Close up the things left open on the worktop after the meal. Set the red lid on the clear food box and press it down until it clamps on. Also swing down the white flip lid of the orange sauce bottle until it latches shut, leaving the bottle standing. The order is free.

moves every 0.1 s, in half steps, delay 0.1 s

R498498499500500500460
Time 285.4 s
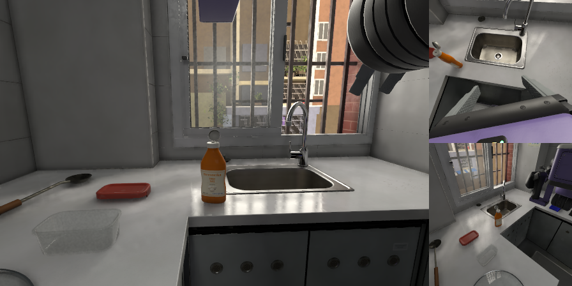C509 R597491378485588544591495540110e648487299

R486500504501496498460e500490503
R466502514501492496460e505466504
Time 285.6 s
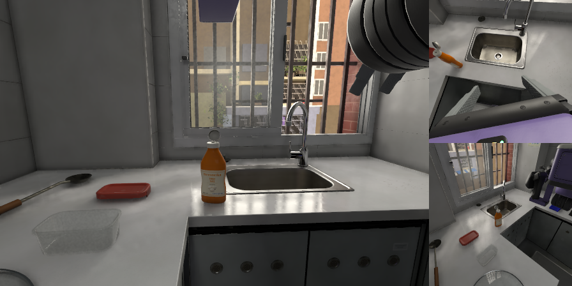C509 R596491379485588544591495541106e648486299

R443506524501484493460e506440512
R423510533501478493460e503440538
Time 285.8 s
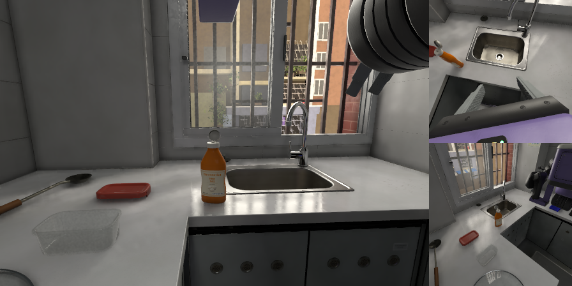C509 R590492381485589544588492546066e648479300

R411512539502476491460e498454570
R407514541502474491460
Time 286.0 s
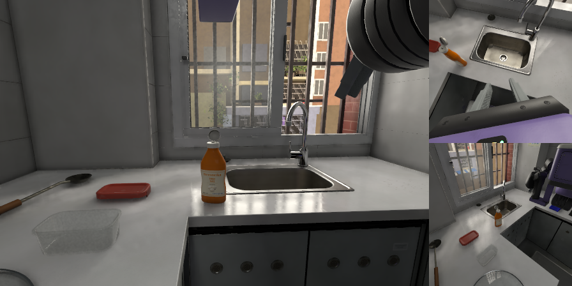C509 R581494386484589542583489554026e648474308

R404514541502474491473
R404512541505474491500
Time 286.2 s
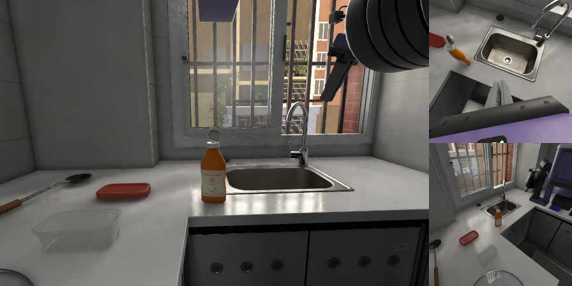C509 R570495390483590541577486562000e646470320

R404512541505474491500
R404512541502474491500
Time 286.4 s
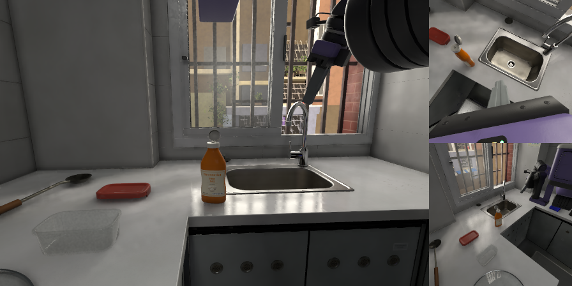C509 R560497395482590541570482569000e642467331

R405512540502474491500
R407512541502474491500
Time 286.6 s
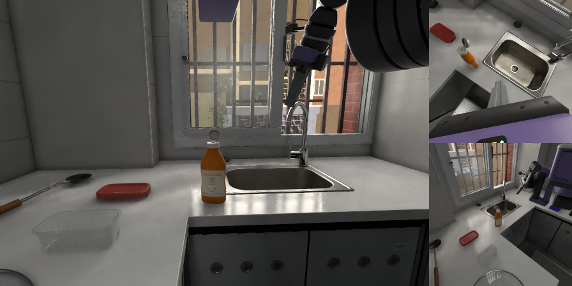C509 R549499400482590539562480576000e637464343

R407512541503474492500
R405514540505474491500
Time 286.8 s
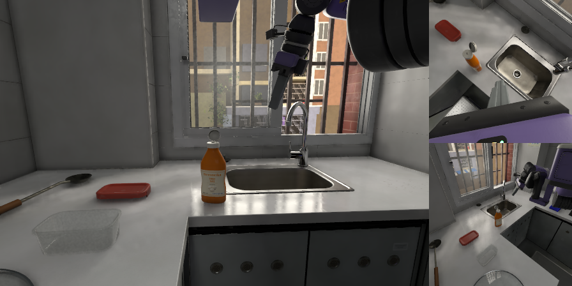C509 R539500404481591538553477582000e630462354

R407514541503474490500
R407512541502472491500
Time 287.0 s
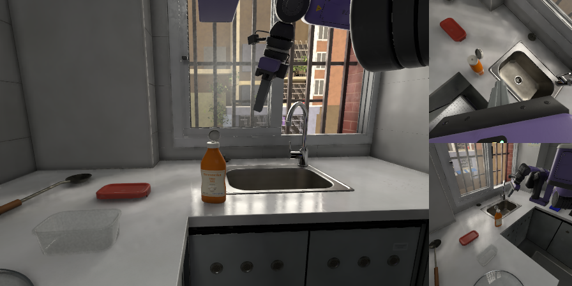C509 R528502409481591536544475586000e621460363

R408512539503474492500
R409512540503474492500
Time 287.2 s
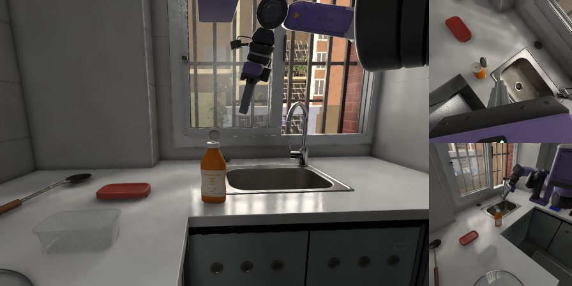C509 R518504413480592535534473590000e613459371

R416510535502476491500
R428508530503480492500
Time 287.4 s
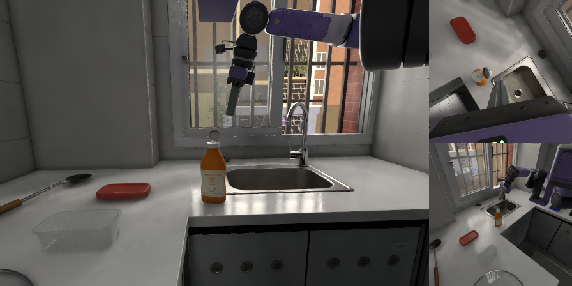C509 R508506418480592533524472593000e604458378

R446506523504486495500e451504530
R464502517502490497500e469508519
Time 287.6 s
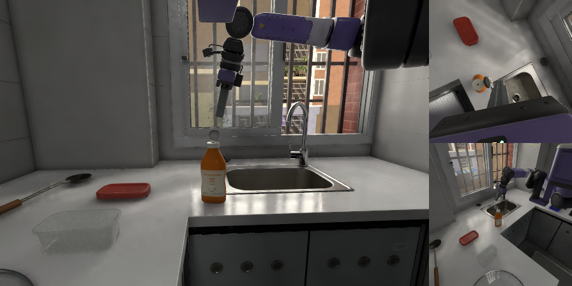C509 R502507421480592533518470594000e597458381

R481500508501494498500
R493498502
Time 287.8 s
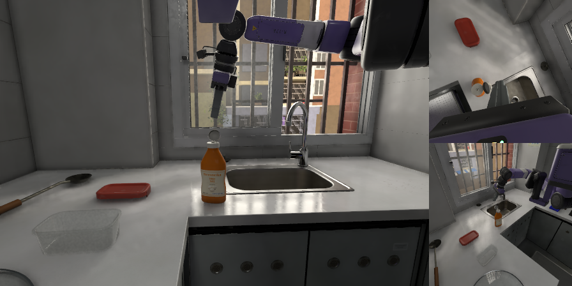C509 R499507422480592533515470594000e595459383

hold
hold
